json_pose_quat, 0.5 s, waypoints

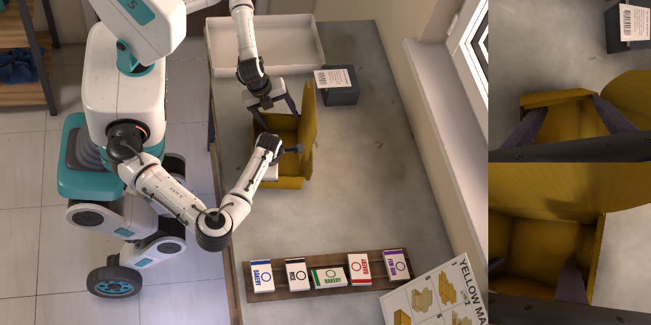R 458 -130 20, 15 29 -94, -5 -95 -30, 0. L 496 36 64, 44 1 -90, 90 7 44, 92. Base. Camera 203 -1147 1613, 9 55 -83, 100 -5 7
{"right": {"position": [0.458, -0.130, 0.020], "rotation": [0.149, -0.985, 0.039, -0.073], "gripper": 0.000}, "left": {"position": [0.496, 0.036, 0.064], "rotation": [0.161, 0.662, 0.715, 0.157], "gripper": 0.092}, "base": [0.000, 0.000, 0.000]}

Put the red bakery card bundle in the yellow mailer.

{"right": {"position": [0.470, -0.194, 0.103], "rotation": [0.121, -0.988, 0.031, -0.094], "gripper": 0.040}, "left": {"position": [0.484, 0.041, 0.107], "rotation": [0.055, 0.695, 0.717, 0.012], "gripper": 0.052}}
